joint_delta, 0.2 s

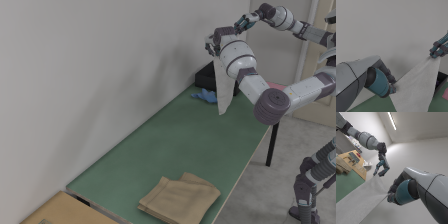R joints 98 52 -56 121 84 -39 -11, 659 -16 1359, 53 45 -72, 12 80 59, 0, tips 23 52 154, 30 69 156, 8 63 154. L joints 99 70 -57 112 97 -56 33, 678 235 1314, 4 -52 -86, -93 29 -22, 0, tips 19 -44 154, 30 -62 155, 4 -59 154. Torso joints 503. Base. Camera 35 1725 1905, 47 -71 -52, -84 -54 -2

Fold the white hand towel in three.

R486511500519456514539501t503540481i499471487m500488493 L528507501533441468541501t507460482i498525488m503511494 B500500500
